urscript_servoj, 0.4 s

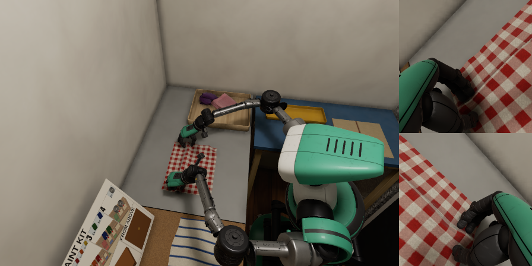R joints 116 62 -101 93 79 -52 24, 655 -282 815, 0 0 -100, 98 21 0, 25, tips 14 27 124, 23 66 126, 6 67 125, -10 40 66, -22 39 60. L joints 121 19 -106 87 68 -61 69, 643 -21 815, 1 -1 -100, -99 15 -1, 22, tips 14 -28 124, 24 -64 126, 6 -65 125, -10 -40 66, -22 -39 60. Torso joints 112. Base. Camera 415 575 1861, 14 -67 -73, -98 -20 0
servoj([2.0313, 1.0767, -1.7592, 1.6314, 1.3828, -0.8995, 0.4255]) # right
rq_move(190) # right
set_thumb([0.014, 0.027, 0.124]) # right
set_index([0.023, 0.066, 0.126]) # right
set_middle([0.006, 0.067, 0.125]) # right
set_ring([-0.010, 0.040, 0.066]) # right
set_little([-0.022, 0.039, 0.060]) # right
servoj([2.1047, 0.3367, -1.8487, 1.5165, 1.1810, -1.0627, 1.2013]) # left
rq_move(197) # left
set_thumb([0.014, -0.028, 0.124]) # left
set_index([0.024, -0.064, 0.126]) # left
set_middle([0.006, -0.065, 0.125]) # left
set_ring([-0.010, -0.040, 0.066]) # left
set_little([-0.022, -0.039, 0.060]) # left
set_torso([0.112])
set_base([0.000, 0.000, 0.0000])

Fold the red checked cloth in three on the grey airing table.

servoj([2.0279, 1.0950, -1.7614, 1.6518, 1.3771, -0.9018, 0.4300]) # right
rq_move(218) # right
set_thumb([0.015, 0.031, 0.124]) # right
set_index([0.024, 0.058, 0.126]) # right
set_middle([0.006, 0.060, 0.125]) # right
set_little([-0.021, 0.039, 0.060]) # right
servoj([2.1037, 0.3464, -1.8530, 1.5410, 1.1668, -1.0666, 1.2187]) # left
rq_move(234) # left
set_thumb([0.015, -0.034, 0.124]) # left
set_index([0.024, -0.054, 0.125]) # left
set_middle([0.006, -0.057, 0.125]) # left
set_little([-0.021, -0.039, 0.060]) # left
set_torso([0.111])
